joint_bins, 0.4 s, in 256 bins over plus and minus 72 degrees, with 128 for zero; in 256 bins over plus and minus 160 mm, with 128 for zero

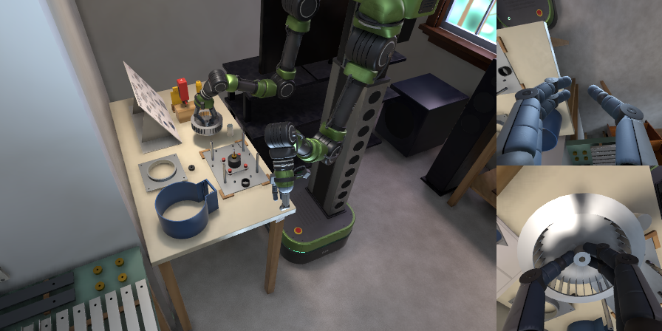R joints -2 3 112 -19 -79 -153, 526 -240 902, 0 -1 -100, -88 47 0, 11, tips 0 -13 144, 12 14 146, -12 16 146. L joints 19 15 120 -35 -107 -141, 483 420 1030, 0 0 -100, 23 97 0, 25, tips 0 22 146, 12 -20 147, -12 -20 147. Torso joints 644. Base. Camera 852 984 1867, -29 -64 -71, -91 40 1

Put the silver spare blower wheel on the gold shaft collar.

108 133 137 119 111 135 0 128 128 128 128 128 128 128 128 128 128 128 128 128 128 128 51 128 128 128 128 128 128 128 128 128 128 128 128 128
